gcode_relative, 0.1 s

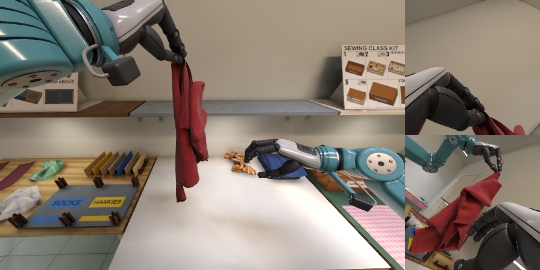R 459 -145 1120, 25 67 -70, 25 65 72, 44, tips 15 17 124, 21 76 126, 4 76 125. L 496 49 1386, 78 -41 -47, -41 22 -88, 0, tips 15 -38 125, 22 -50 125, 4 -48 126. Base. Head 0 28. Camera 173 0 1367, 89 0 -47, 0 -100 0

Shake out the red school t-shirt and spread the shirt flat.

T2 G91 G1 X0.3 Y-10.6 Z-38.0
M100 (base) -0.4 0.0 0.0
